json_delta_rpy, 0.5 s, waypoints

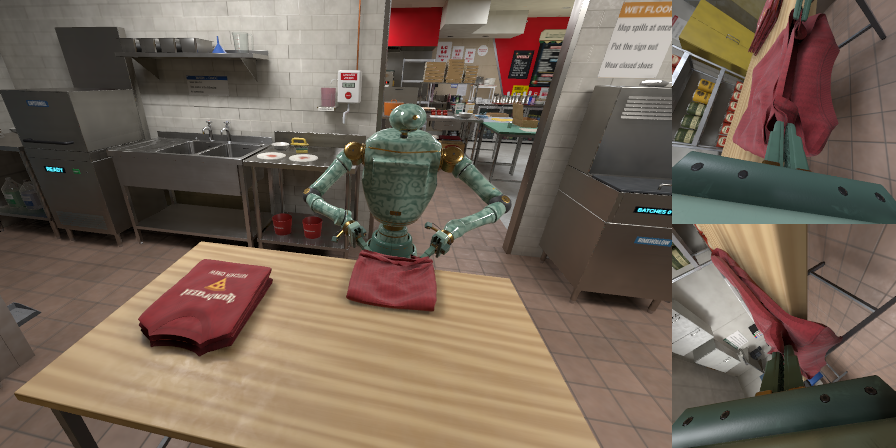R 596 -107 833, 70 63 -33, -43 0 -90, 4. L 598 114 829, 70 -62 -35, -43 2 -90, 4. Base. Camera 1670 -41 1467, -89 -16 -43, -19 98 2

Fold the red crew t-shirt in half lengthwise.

{"right": {"position": {"x": -0.1, "y": 0.1, "z": -0.1}, "rotation": {"roll": 0.1, "pitch": -0.1, "yaw": 0.0}, "grip": 0.14}, "left": {"position": {"x": 0.0, "y": -0.3, "z": -0.7}, "rotation": {"roll": 0.0, "pitch": 0.1, "yaw": -0.1}, "grip": 0.14}, "base": {"forward": -0.1, "left": 0.0, "turn_left": 0.0}}
